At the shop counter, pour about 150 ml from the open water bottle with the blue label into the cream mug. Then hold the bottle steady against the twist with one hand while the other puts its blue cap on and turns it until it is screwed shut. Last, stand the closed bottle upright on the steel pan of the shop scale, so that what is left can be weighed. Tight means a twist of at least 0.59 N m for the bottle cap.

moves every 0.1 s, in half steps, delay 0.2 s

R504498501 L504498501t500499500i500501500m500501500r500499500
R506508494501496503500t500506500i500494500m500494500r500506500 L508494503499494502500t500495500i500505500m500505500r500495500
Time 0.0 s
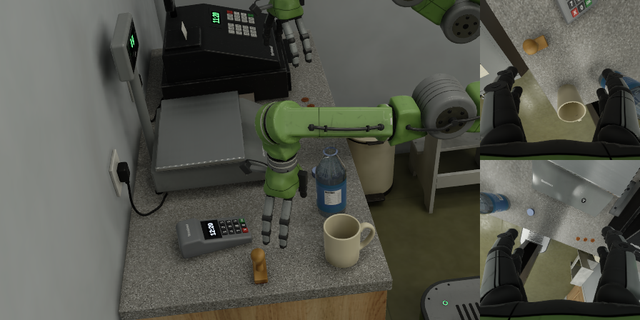C539 R507685583498600494452505588126t518426647i518574647m482574647r482426647e581650588 L499726476497600505534496594126t518574647i518426647m482426647r482574647e578667482

R511524488502492508500t500512500i500489500m500489500r500511500e499514497 L514488504496486502500i500505500m500505500r500495500e510516507
R518546481504486512500t500511500i500489500m500489500r500511500 L521482509495476504500t500496500i500505500m500505500r500495500
R525562473503480517500t500509499i500490499m500490499r500510499 L527478510492470504500t500497500i500504500m500504500r500496500
R529572467504476519500t500506500i500489500m500489500r500511500 L530476513493466507500t500497500
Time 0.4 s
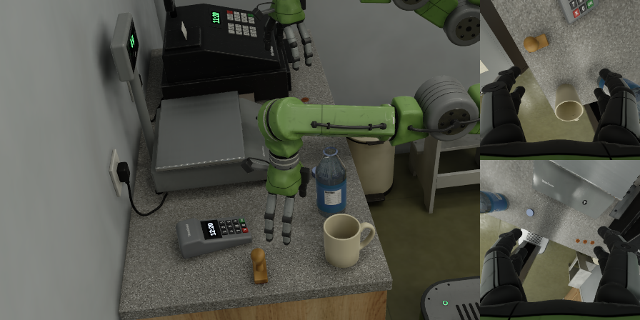C539 R508690581494600495448501585110t518437647i518563647m482563647r482437647e585655586 L501724477496600503525498597121t518569647i518432647m482432647r482568647e581670483

R529578464504474522500t500505500i500489500m500489500r500511500 L531476515492464509500t500494501i500510502m500510502r500490502
R529584464504472522500t500505500i500488500m500488500r500512500 L529478514492462509500t500499500i500501500m500501500r500499500
R527586463504472522500t500507500i500489500m500489500r500511500 L527480513493462510500t500497501i500507501m500507501r500493501
R527586463504472522500t500508500i500489500m500489500r500511500 L526482515495462511500t500502500i500496499m500496499r500504499
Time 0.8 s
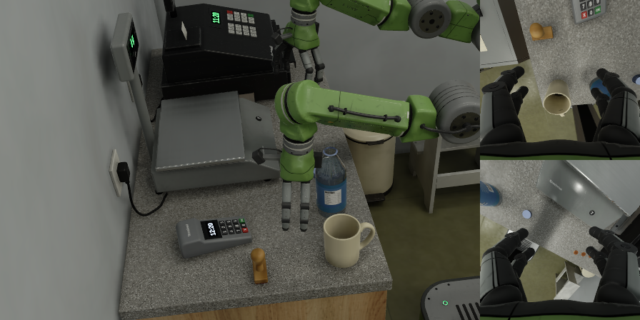C539 R513706574480598495434490574090t518445647i518550647m482550647r482450647e596675584 L506719479490599495500505600109t518564647i518439648m482439648r482561648e588675487

R527584463504472522500t500508500i500488500m500488500r500512500 L526482515497462512500t500501499
R526580464506474521500t500508500i500488500m500488500r500512500 L527480513497464512500
R525572469504476519500t500509500i500495500m500495500r500505500 L529482514497464512500
R521558476503480517500t500509500i500495500m500495500r500505500 L527484513498464513500
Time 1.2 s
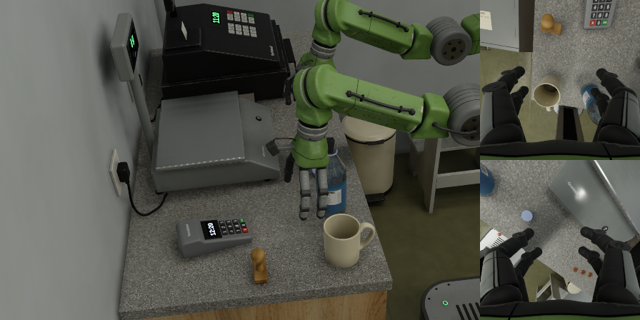C539 R517723566466594494423476560066t518455647i518536647m482536647r482464647e609693583 L511716482483598489473506596114t518565647i518435647m482435647r482565647e595679490

R514544483502484511500t500511500 L526486515500464514500
R508524488511466509500t500503500i500492499m500492499r500508499 L526486515502464516500
R505510496528436509500t500512497i500479494m500479494r500521494 L524488514502466516500
R503500499539412509500t500501500i500499500m500499500r500501500 L524488514502466518500
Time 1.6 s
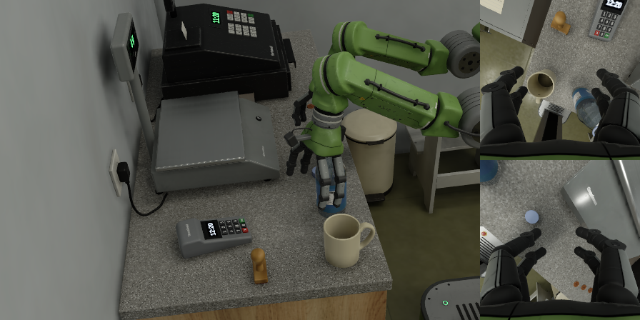C539 R520733562459591491417467545049t518466647i518531647m482531647r482469647e617701583 L516713485476596484448502586114t518565646i518435647m482435647r482565647e602684492

R501498498544404510500t500502500i500506501m500506501r500494501 L526490512502466518500
R503498499544402510500t500498501 L527490513505466518500
R503498499545402508500 L527492513507466519500
R502498501545402508500 L526492515507468519500
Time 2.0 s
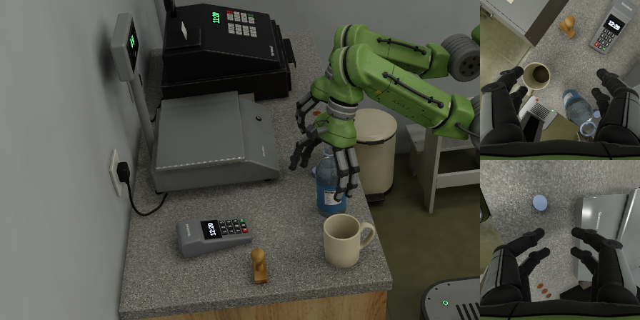C539 R520733562458591491413458476044t518469646i518529646m482529646r482471646e617703583 L521710487468592479430492571114t518565646i518435647m482435647r482565647e608689494

R502498501544402510500 L524494514508468520500
R502500501544402510500 L523494513508468520500
R503500499546404511500 L523496513510468521500
R503498499546404511500 L523496513512470522500
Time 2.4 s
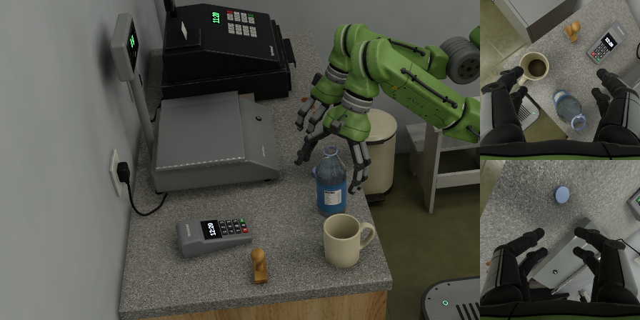C539 R520733562459591491455471416046t518469646i518530646m482530646r482470646e616705583 L525709490460589476418477552114t518565646i518435647m482435647r482565647e615694495

R503500499545402508500 L524500514512470522500
R502498501545402508500 L523500513513470520500
R502498501544404510500 L523500513514472522500
R503498499544404510500 L521500512516472523500
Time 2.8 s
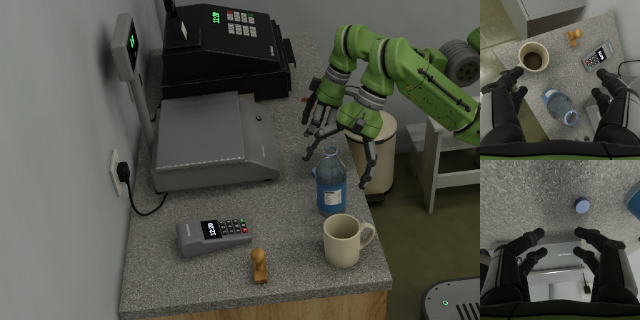C539 R520733562459591491521500402046t518469646i518530646m482530646r482470646e615706583 L529709493452584474413460531114t518565646i518435647m482435647r482565647e621700496

R503498499544402510500 L523502513516474523500
R503498499544402510500 L523504513519474522500
R502500501546402511500 L522504514519474522500
R503500499546402511500 L520506513521474523500
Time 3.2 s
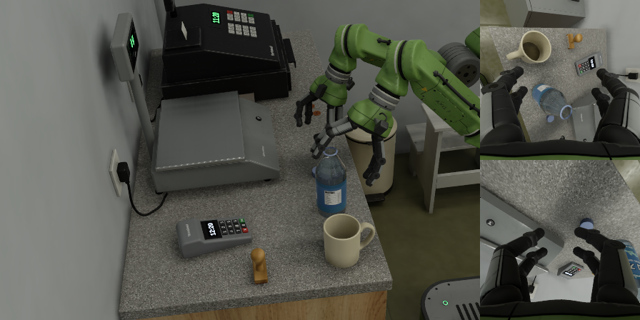C539 R520733562459591490576529442046t518469646i518530646m482530646r482470646e614708583 L533709496444578473418444509114t518565646i518435647m482435647r482565647e628706496

R503498499547402509500 L520506513521476523500
R501498498545404508500 L521508512522478522500
R500498500544404510500 L521508512523478523500
R502500501533426508500 L521510512524478521500
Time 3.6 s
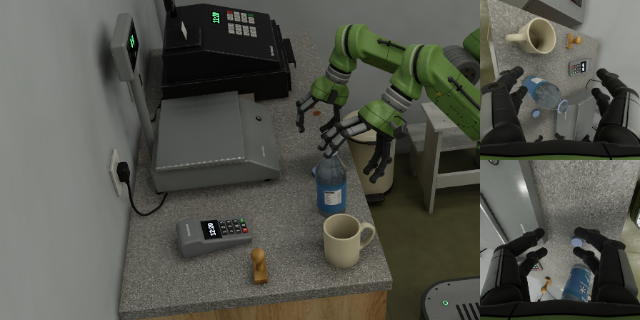C539 R520733562459591491590542514046t518469646i518530646m482530646r482470646e613710582 L537710498436572474428432486114t518565646i518435647m482435647r482565647e634712495

R503498502517462504500 L520510513526478522500
R503498499 L520510513526480522500
L518512512526482522500
L518514512527482520500
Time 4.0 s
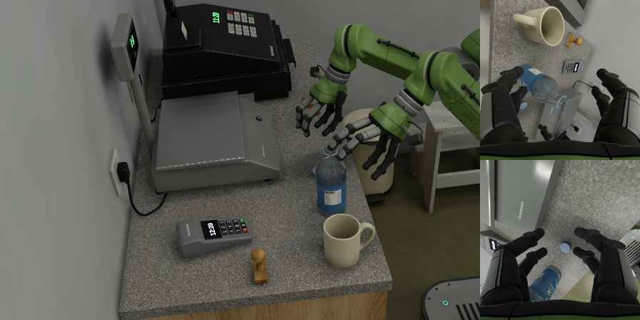C539 R520733562459591491577540549046t518469646i518530646m482530646r482470646e613711582 L540712501429566476444426463114t518565646i518435647m482435647r482565647e642717493

L518514512530482520500
L518514512530484520500
L518516512530486520500
L518516512531486518500
